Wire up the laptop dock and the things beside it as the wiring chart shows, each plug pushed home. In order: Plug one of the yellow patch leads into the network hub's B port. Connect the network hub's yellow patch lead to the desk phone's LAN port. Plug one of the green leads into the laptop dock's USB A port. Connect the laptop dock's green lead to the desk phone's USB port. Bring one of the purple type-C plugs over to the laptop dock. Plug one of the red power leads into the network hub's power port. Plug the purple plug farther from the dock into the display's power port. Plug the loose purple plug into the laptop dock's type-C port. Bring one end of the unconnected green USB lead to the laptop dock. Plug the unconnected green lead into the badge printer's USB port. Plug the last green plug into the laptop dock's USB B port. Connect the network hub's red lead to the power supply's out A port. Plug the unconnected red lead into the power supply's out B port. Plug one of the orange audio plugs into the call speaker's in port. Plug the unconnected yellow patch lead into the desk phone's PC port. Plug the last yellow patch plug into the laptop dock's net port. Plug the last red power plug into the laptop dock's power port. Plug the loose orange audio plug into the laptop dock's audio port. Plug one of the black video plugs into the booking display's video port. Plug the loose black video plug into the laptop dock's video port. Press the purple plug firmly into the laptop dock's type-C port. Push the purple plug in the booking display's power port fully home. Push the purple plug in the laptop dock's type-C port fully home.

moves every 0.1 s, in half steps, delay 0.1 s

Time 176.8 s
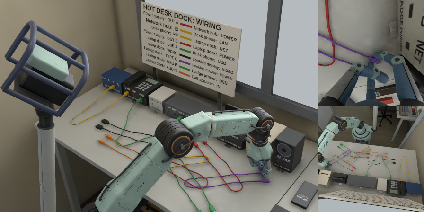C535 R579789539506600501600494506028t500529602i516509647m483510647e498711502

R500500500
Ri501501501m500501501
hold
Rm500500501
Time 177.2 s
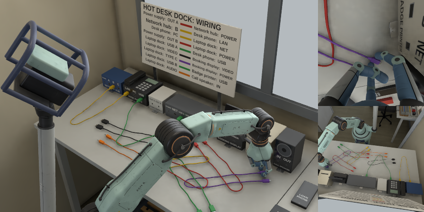C535 R579789539506600501600494506028t500528602i516510646m483510646e498711503

hold
hold
Ri500499500
Rm499499500
Rm498499499
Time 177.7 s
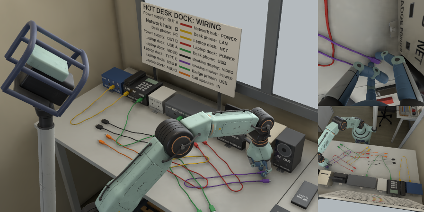C535 R579789539506600501600494506028t500528602i517510647m484510647e498711503

R500500500
Ri499500499
Ri499501499m500501500
Ri500501500
hold
Rm501500500
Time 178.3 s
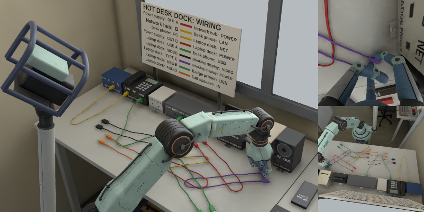C535 R579789539506600501600494506028t500528602i516510646m483509646e498711503

Ri492495500m509495500
hold
hold
R500500500i491495498m508497499
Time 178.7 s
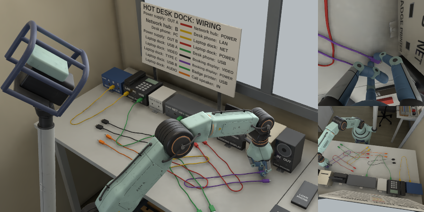C535 R579789539506600501600494506022t500529602i513507647m487507647e498711502

Ri488494497m511496498
Ri485493495m515496496
Ri482493492m518496493
Ri480495489m520497490
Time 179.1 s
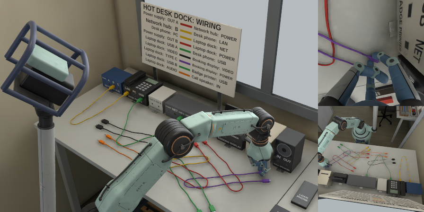C535 R579788539506600501600494506020t500528602i512504649m488505649e498711502

Ri480498489m520499489
Ri481502490m519501490
hold
hold
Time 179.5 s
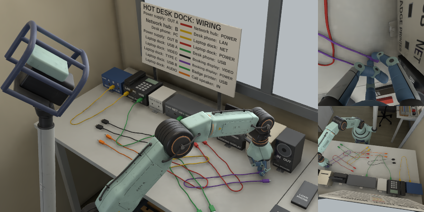C535 R579788539506600501600494506019t500528602i512504648m488505648e498711502

hold
hold
R499486498
R495466496
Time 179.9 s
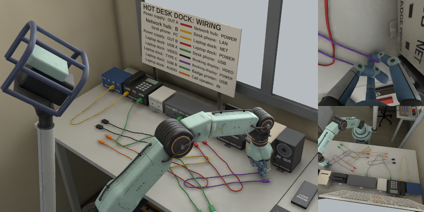C535 R579788539506600501600494506020t500529602i512505648m489506648e498711502

R489436490
R483414487
R478404485500500496500
R473402486501500490500
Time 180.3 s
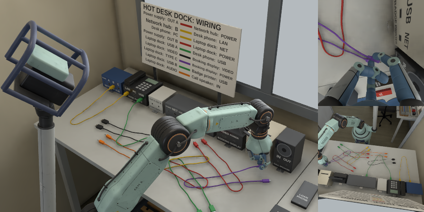C535 R577776537506600501600494506021t500529602i512506648m489507648e494706500

R465400483502498480500
R460404484502498471500
R454406485501494469500
R450410485502492471500
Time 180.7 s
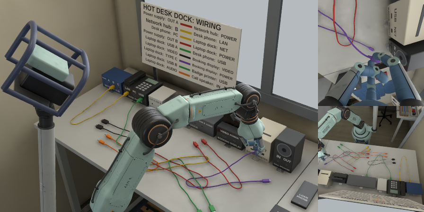C535 R570754533521598502597479507020t500528602i512506648m489507648e479691495

R447412485503490470500
R444410487504488472500
R443414489504486472500
R442416492504486472500
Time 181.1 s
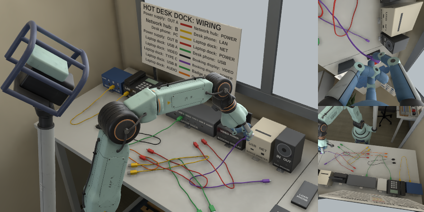C535 R559734530542590507589457514021t500529602i512506648m489507648e456679485

R440416496505484474500
R440414500506482475500
R444414507508482474500
R445416513509482476500
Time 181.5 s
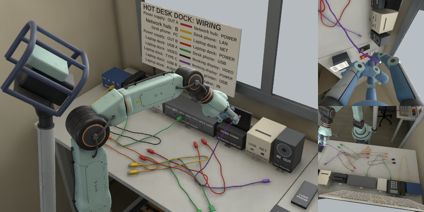C535 R546715530559579517576439522020t500528602i512506648m489507648e436674474

R446416522505482485500
R449422532501480497500
R448436549501480502500
R440456560501480502500
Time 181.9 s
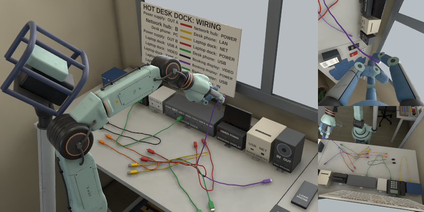C535 R534697535564571529565429529021t500529602i512506648m489507648e428674466

R441496566500480500500
R447534568500480500500
R451562563501480502500
R456576556499480503500
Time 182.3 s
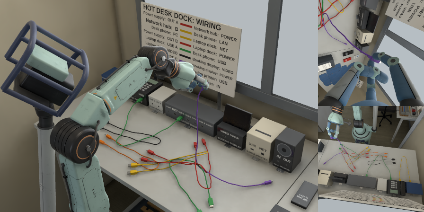C535 R522695549560571538559429538021t500528602i512506648m489507648e432674461

R463584552493480511500
R472586551486482520500
R481588551481484523500
R484590549479484524500
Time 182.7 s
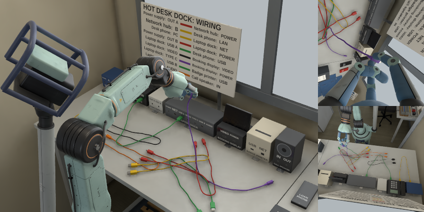C535 R513712561548577541558436550021t500528602i512506648m489507648e437674463

R489588548479486524500
R494588550478488522500
R501588553480490521500
R506588554480492521500
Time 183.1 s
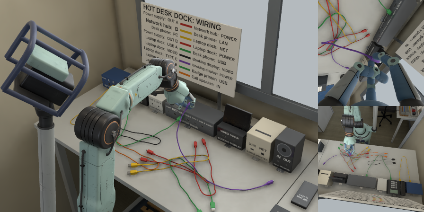C535 R510733572530590531562457566021t500529602i512506648m489507648e446675478

R513588555479494519500
R517588557479496519500
R523584559479500519500
R529580557480500517500
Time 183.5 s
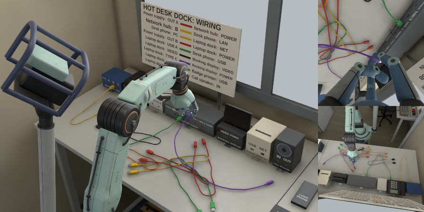C535 R513752584514598517564478574020t500528602i512506648m489507648e459684499

R531572554485500514500
R530558543491500508500
R523540531495500503500
R513522518
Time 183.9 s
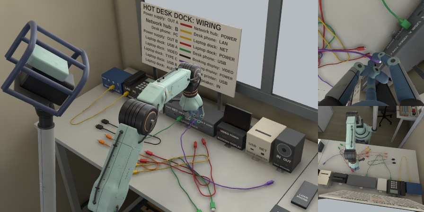C535 R519768595503600504565495576021t500529602i512506648m489507648e470700519

R507510508
hold
hold
hold
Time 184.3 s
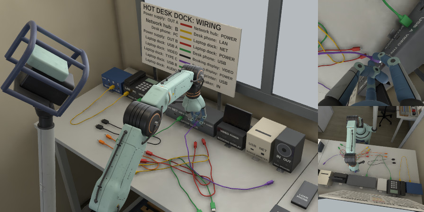C535 R521771597503600504565495576020t500528602i512506648m489507648e472704522

hold
R494506506
R486512513
R479522519500504500500
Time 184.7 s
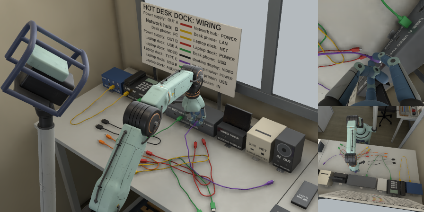C535 R520772598503600504565495576021t500529602i512506648m489507648e472704522

R476528523502506499500
R480530525502506499500
R487528526500506500500
R495522519500504500500
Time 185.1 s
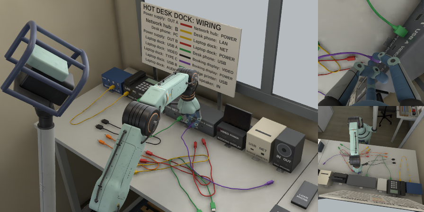C535 R516778603504600504568495573020t500528602i512506648m489507648e471706525

R502514511
R503506505
hold
hold
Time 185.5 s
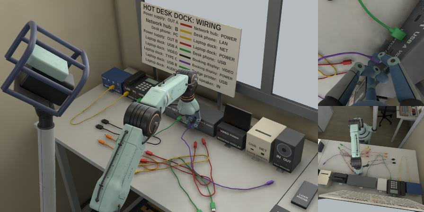C535 R516781605504600504569495572021t500528602i512506648m489507648e471709528

hold
R504500502
R505502504497502499500
R505502504
R503500505
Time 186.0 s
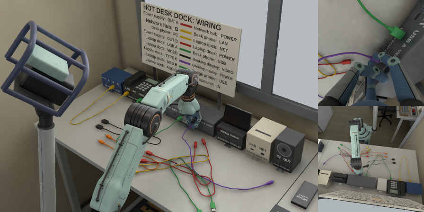C535 R516781606504600503570495571020t500528602i512506648m489507648e472710528

hold
hold
R503500501
hold
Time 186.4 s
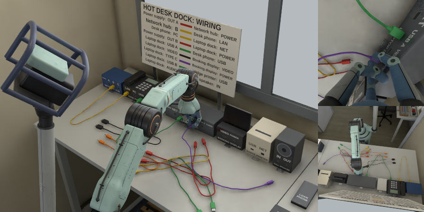C535 R516781606504600503570495571020t500528602i512506648m489507648e472711529

hold
hold
R499500498
R495500496
R493500495501496497500
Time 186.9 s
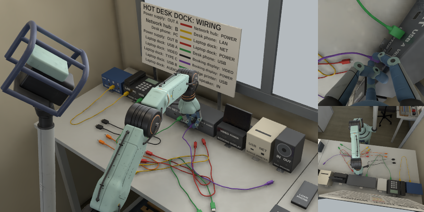C535 R517781606504600503570495571020t500528602i512506648m489507648e472711529

R494498497502494496500
R498496501
R504498502
R505502504
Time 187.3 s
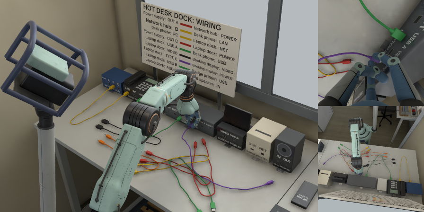C535 R516780606506600504568493573021t500528602i512506648m489507648e471709527

R503500505
R502500503
hold
hold
